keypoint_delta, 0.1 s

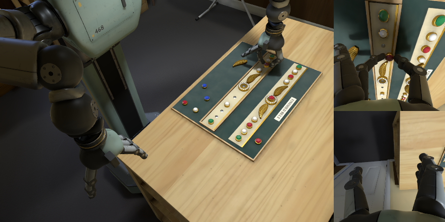R -210 559 272, 0 100 0, 69 0 72, 126, tips 0 -75 145, 23 74 147, 0 74 147, -23 74 147. L 303 762 806, 0 100 0, 73 0 -69, 19, tips 0 19 145, 23 -97 134, 0 -17 147, -23 -99 132. Base. Camera 822, -12 78 61, 99 15 0

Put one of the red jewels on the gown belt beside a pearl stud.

R501500500499500500499500500 L494503515489501511510500491t500499500i500497497m500503499r500500500 B500500500
